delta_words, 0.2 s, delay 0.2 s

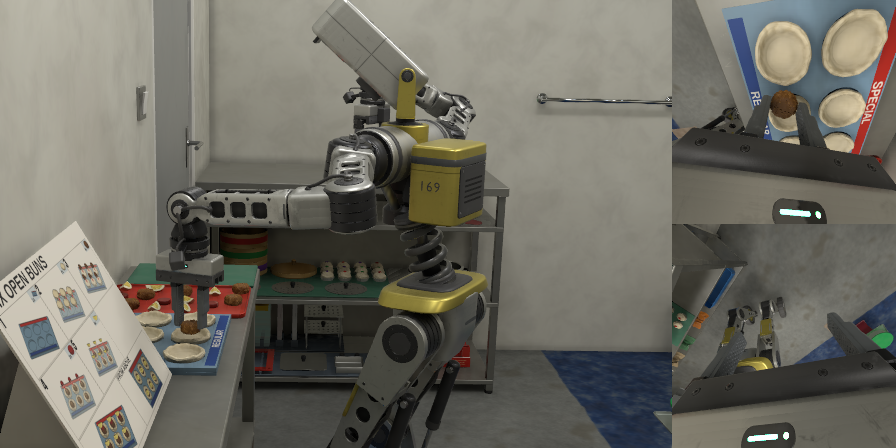R 98 294 2269, 0 100 0, 52 0 85, 110. L -247 507 1498, 0 100 1, -95 0 31, 35. Camera 1429, 1 21 98, 100 -3 0

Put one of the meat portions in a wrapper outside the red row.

R right 0 L left 3 near 54 tipaway 0 close 4
